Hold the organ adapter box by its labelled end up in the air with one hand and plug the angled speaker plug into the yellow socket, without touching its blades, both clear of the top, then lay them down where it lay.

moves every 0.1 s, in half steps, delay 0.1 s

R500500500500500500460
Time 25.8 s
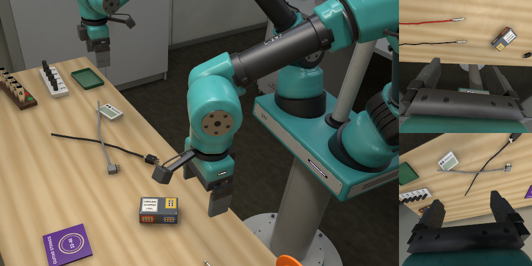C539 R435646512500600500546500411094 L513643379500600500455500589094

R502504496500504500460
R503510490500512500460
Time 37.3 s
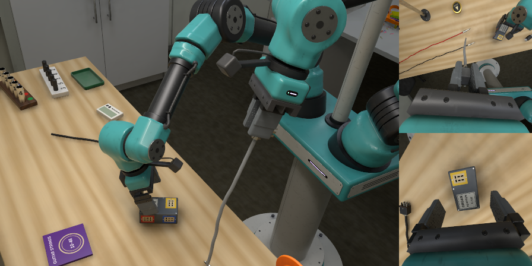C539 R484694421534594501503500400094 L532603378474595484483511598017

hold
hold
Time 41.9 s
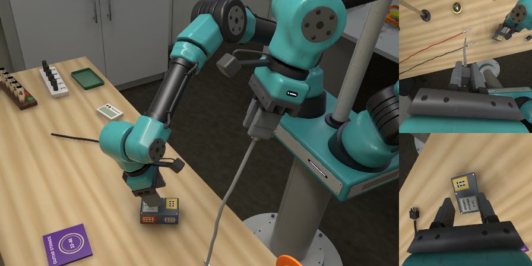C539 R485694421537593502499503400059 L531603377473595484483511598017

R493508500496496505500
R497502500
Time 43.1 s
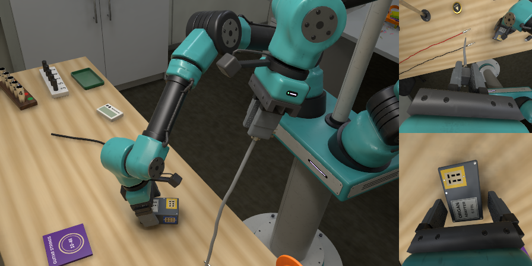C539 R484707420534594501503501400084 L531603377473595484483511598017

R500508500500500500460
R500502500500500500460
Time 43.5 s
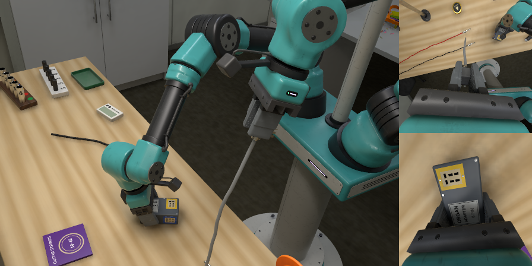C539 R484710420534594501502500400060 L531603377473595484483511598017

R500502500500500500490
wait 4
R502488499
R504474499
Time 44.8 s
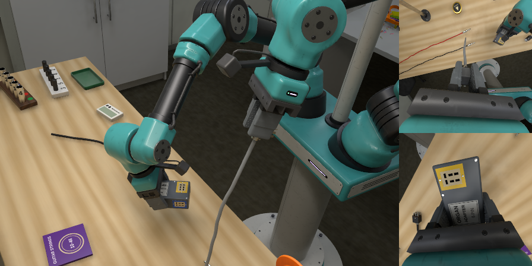C539 R492690420543590505491510401060 L531603377474595484483511598017

R558428491528532471500
R556428491528532471500
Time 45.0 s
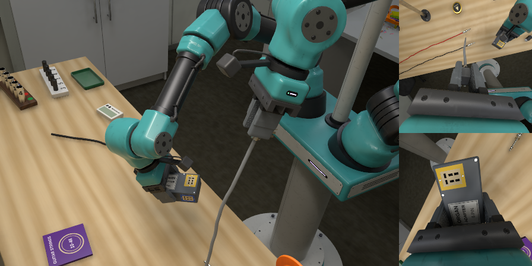C539 R498682419552585508481521404060 L531603377474595484483511598017

R556428491528532471500
R558428491530532470500
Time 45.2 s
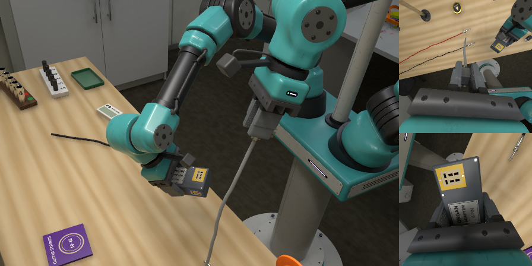C539 R505673417564576510471536411060 L531603377474595484483511598017

R558426491530534470500
R556426491528534471500
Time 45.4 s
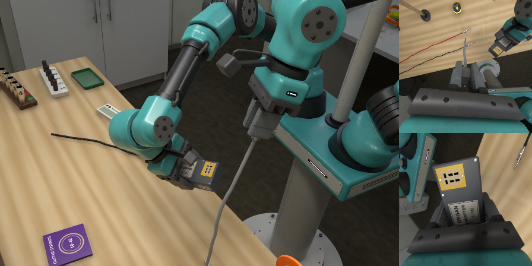C539 R510667417571570510466546418060 L531603377474595484483511598017

R554426489528532471500
R556426488528532471500
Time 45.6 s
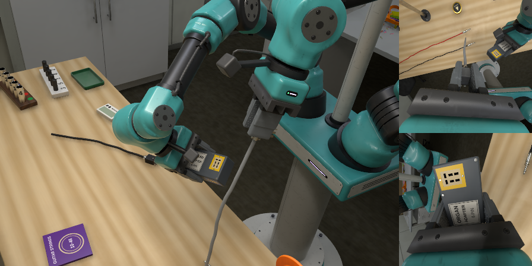C539 R516659416578562508461558428060 L531603377474595484483511598017

R554426489527532472500
R554426489528532471500 L501502504
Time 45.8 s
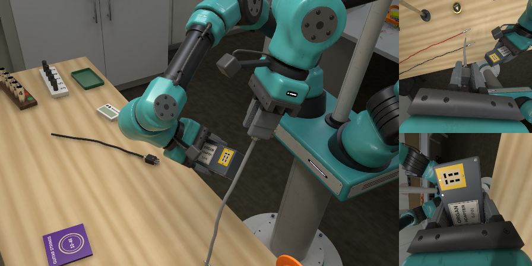C539 R522651414585553504460569439060 L531603377474595484483511598017

R555426486528534471500 L499506516
R553428488528534471500 L496512528
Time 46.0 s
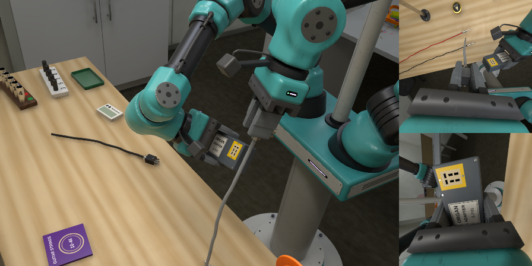C539 R530641413591541497462581456060 L531604379473595484483511598017

R552426489528532471500 L494518545
R549430488527532472500 L492524556
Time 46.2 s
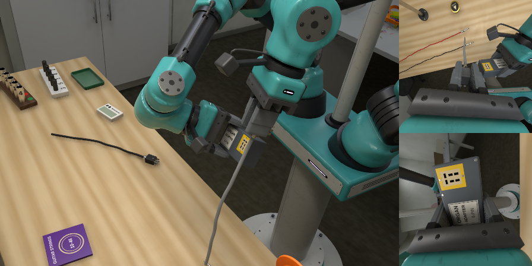C539 R534635412593535491464587466060 L531605382474595484483511598017

R540442490520526477500 L492524559
R528460491515518484500 L494522552
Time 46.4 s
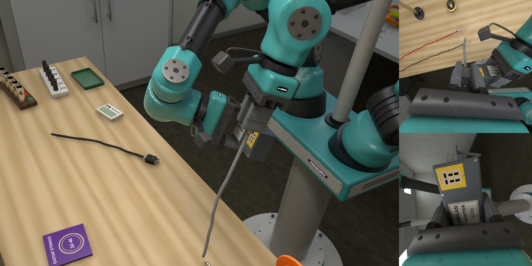C539 R539628411595527484470593478060 L530608388474595484483511598017

R515480494508510491500 L495514536
R506492498 L497508520
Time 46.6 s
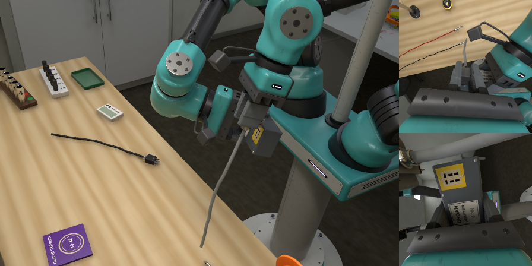C539 R542625410595523480473595484060 L529610393474595484483511598017

L498504507
hold
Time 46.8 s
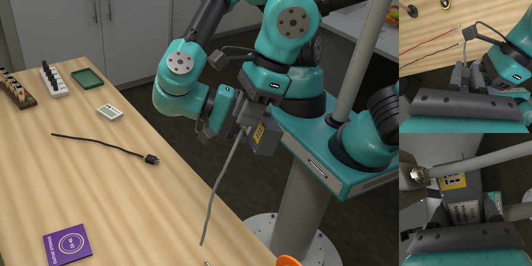C539 R542624410595523479474595485060 L529610395473595484483511598017

hold
hold
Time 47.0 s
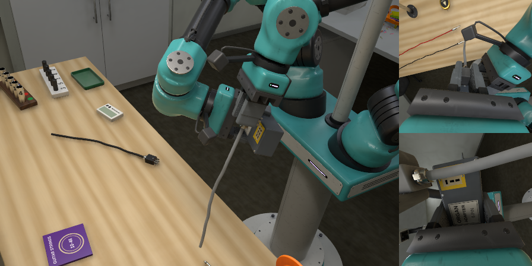C539 R542624410595523479474595485060 L529610395473595484483511598017

L501506502
L501516504499498498500
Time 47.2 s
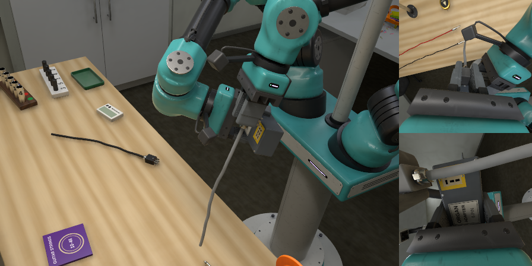C539 R542624410595523479474595485060 L529611395473595484483511598017

L500526503
L497530500
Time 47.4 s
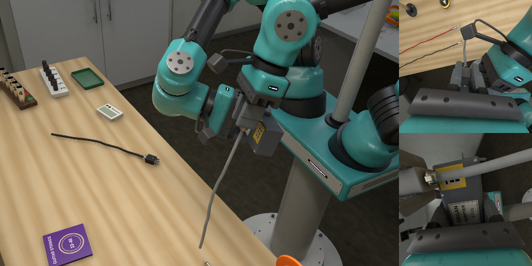C539 R542624410595523479474595485060 L529613396474595484482512598017

L498526497
R498498501 L497518500
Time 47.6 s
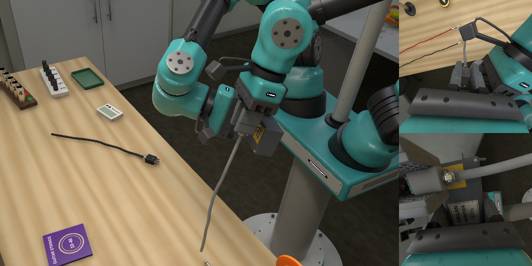C539 R542624410595523479474595485060 L529616395474595484482512598017

hold
hold
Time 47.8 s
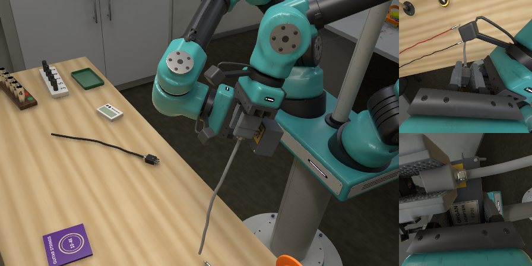C539 R542624410595523479474595485060 L528618395474595484482512598017

hold
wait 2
L502500499502500499500
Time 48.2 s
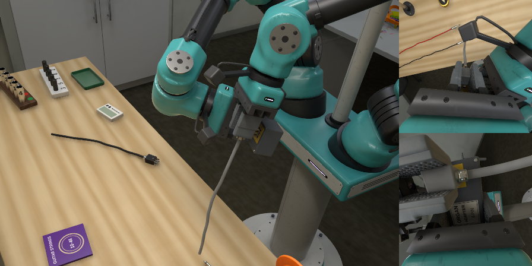C539 R542624410595523479474595485060 L528618395474595484482512598017

L503500500503500498500
L504500502
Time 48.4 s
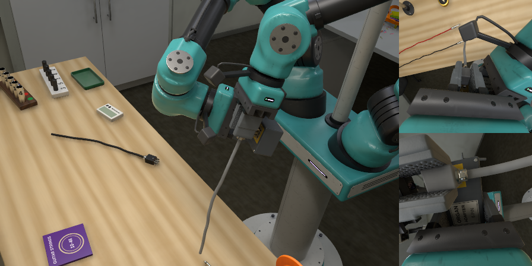C539 R542624410595523479474595485060 L529618395475596485482511598017

L507502502
L511504502
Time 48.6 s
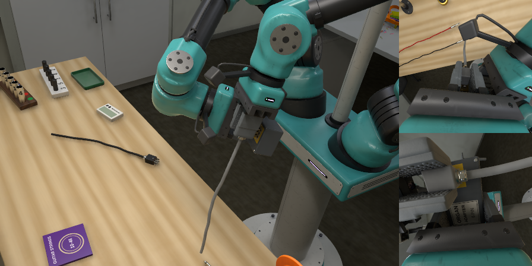C539 R542624410595523479474595485060 L529618396475596485482511598017

L511504502
R499498498499502498500 L511502502502498499500
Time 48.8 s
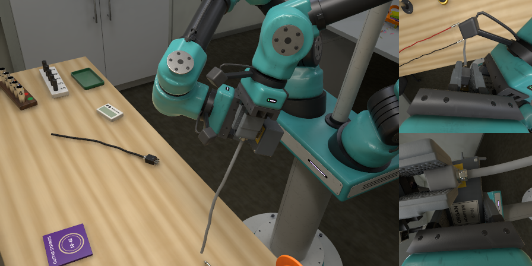C539 R542624410595523480474595485060 L530618396475596485482511598017

L511504502503496500500
L511504502503492500500
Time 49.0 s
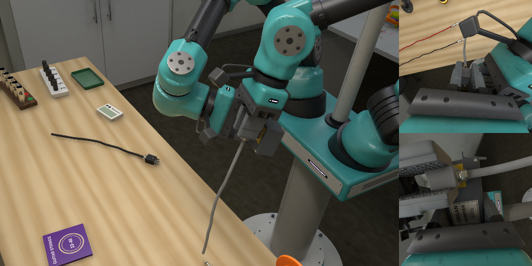C539 R543624410595523480474595485060 L531618396475596485482511598017

L510502500503490500500
L508502501
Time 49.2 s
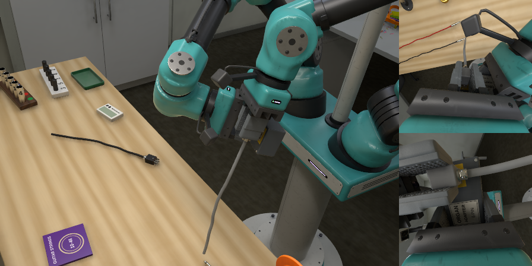C539 R543625410595523480474595485060 L531619395475596485479510597017

hold
hold
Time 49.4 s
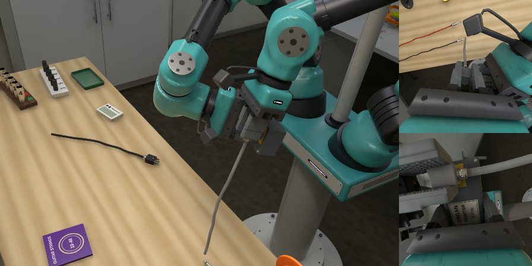C539 R543625410595523481474595485060 L532619395475595485477510597017

hold
hold
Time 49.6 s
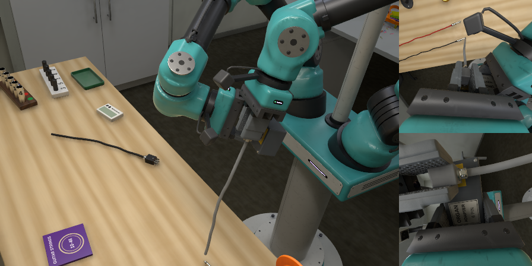C539 R543625410595523480474595485059 L532619395475596485477510597017

L504502502502500499510
L504502502502500499507
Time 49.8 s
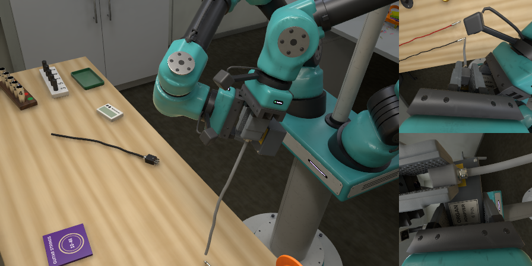C539 R543625410595523480474595485060 L532619395475596485477509597019

hold
hold
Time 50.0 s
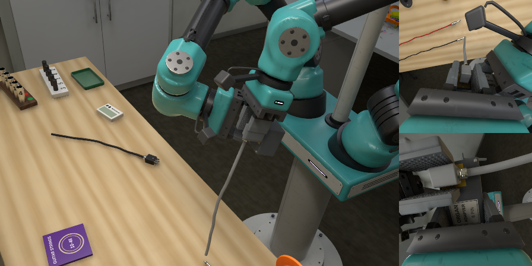C539 R542624410595522479474595485060 L533619396475596485477509597027

L500498500500498500507
L502484503
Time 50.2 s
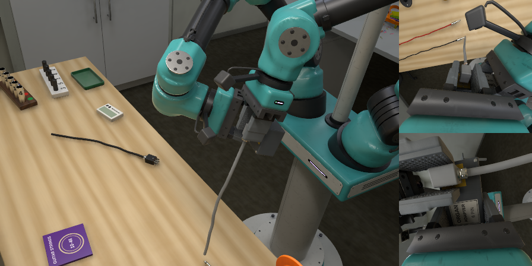C539 R542624410595522479474595485060 L533619396475596485477509597024

L506468505500502500500
L512452506498504501500
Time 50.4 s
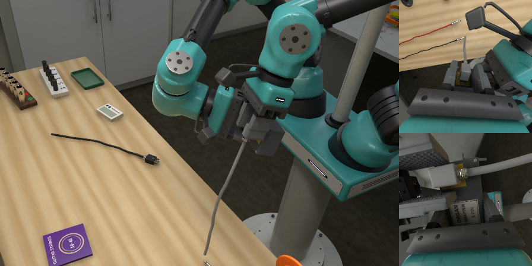C539 R542624410595522479474595485060 L533615396475596485477509597034

L515446506496512498540
L518460507488536494540
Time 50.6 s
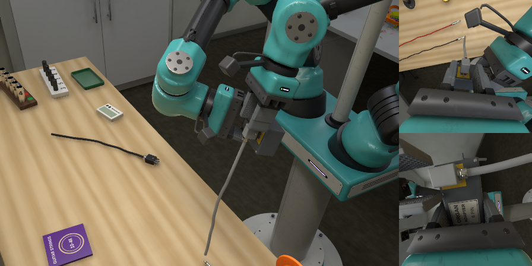C539 R542624410595522479474595485060 L534611397475595485479510597039

L515480506483562490540
L515494504479578488540
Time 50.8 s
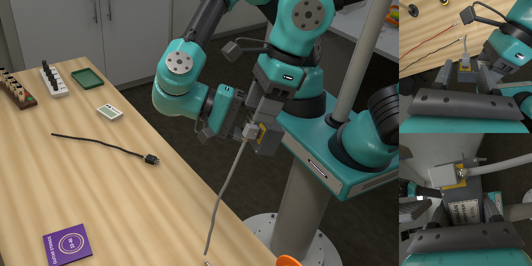C539 R542624410595522479474595485060 L536607397475595484496516599056

L514502502478586487533
L515502504476588485500
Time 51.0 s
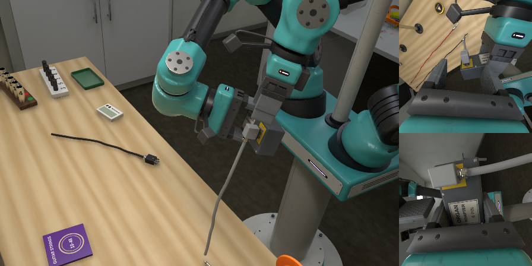C539 R542624410595522479474595485060 L538607398474595484535524590079

L515502504476588485500
L515504504476586485500
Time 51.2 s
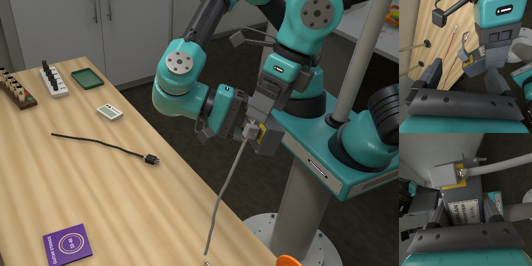C539 R542624410595522479474595485060 L539607398474595484557528577092

L514504502478586487500
L512502503479574488500
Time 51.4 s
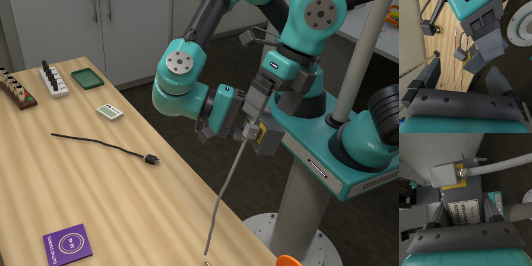C539 R542624410595522479474595485060 L541608399474595485584530545094

L510500503484556492500
L504500502492532496500
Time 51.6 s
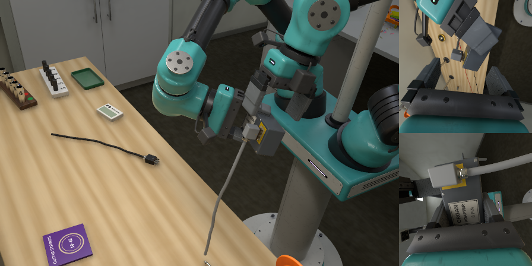C539 R542624410595522479474595485060 L542608399474595484592530527094

hold
hold
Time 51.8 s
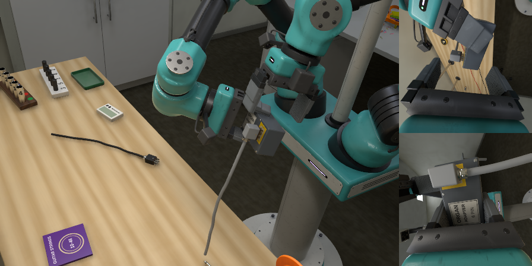C539 R542624410595522479474595485060 L542608399473595485594529518094

hold
hold
L496512498
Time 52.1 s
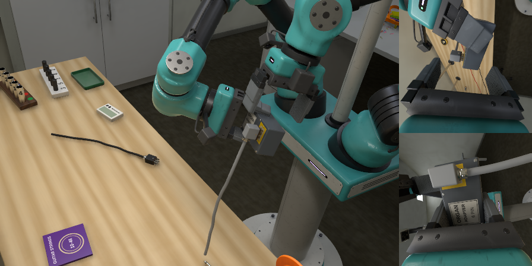C539 R542624410595522479474595485060 L542608399473595485594529518094

L492528496
L488544494501500502500
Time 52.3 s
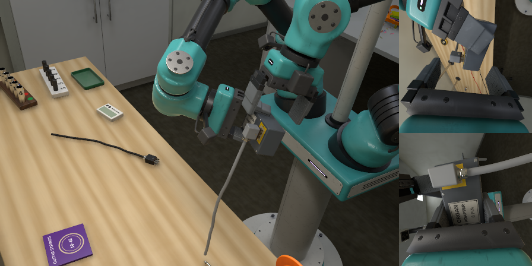C539 R542624410595522479474595485060 L542610399474595485594529518094

L487550492
L487548492501500502500
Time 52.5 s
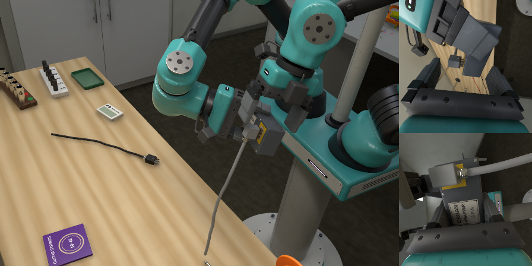C539 R542624410595522479474595485060 L541615398473595485594530518094

L489538496501500502460
L496520498500500503460
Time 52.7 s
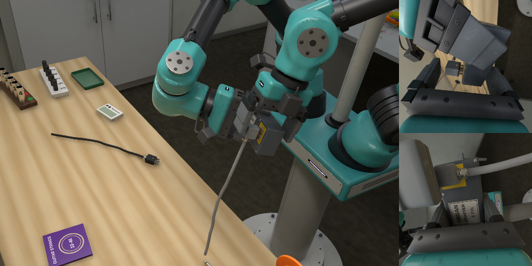C539 R542624410595522479474595485060 L539620397473595486594530518094

L502510499498500501460
L504502499500500500460
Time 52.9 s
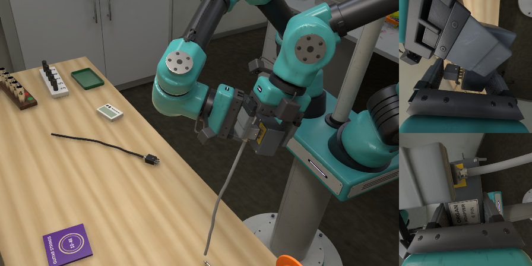C539 R542624410595522479474595485060 L539622397472595485593531518078

L504502502500500500460
L503502500500500500460
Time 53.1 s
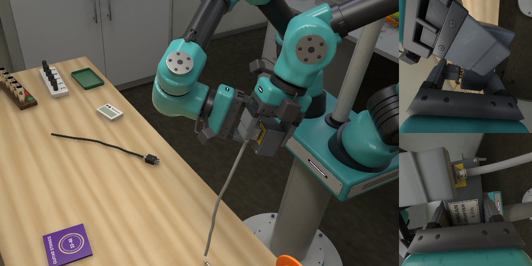C539 R542624410595523479473595485060 L539622397472595485594530518068

L500502500500500500460
L500502500500500500460
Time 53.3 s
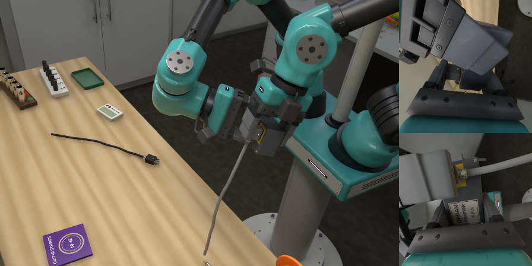C539 R542625410595523479474595485060 L540622397472595486594530518068

L500502500500500500460
hold
